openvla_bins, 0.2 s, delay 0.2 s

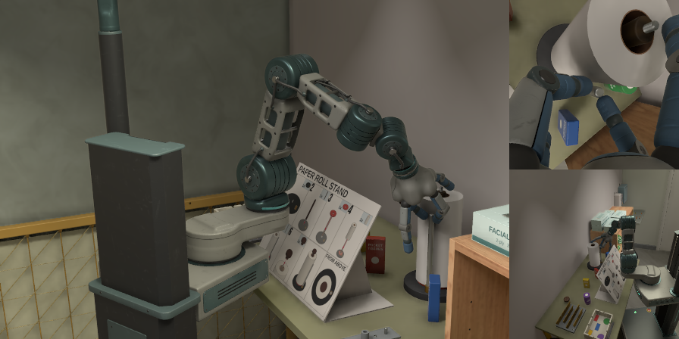R 410 109 1698, 46 67 58, 67 17 -72, 14, tips 0 -16 155, 98 0 155, 0 17 157, -98 0 155. Base. Camera 808, -3 -96 -28

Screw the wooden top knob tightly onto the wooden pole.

125 112 121 128 128 128 93 128 121 129 134 128 123 128 135 128 122 128 123 128 128 128
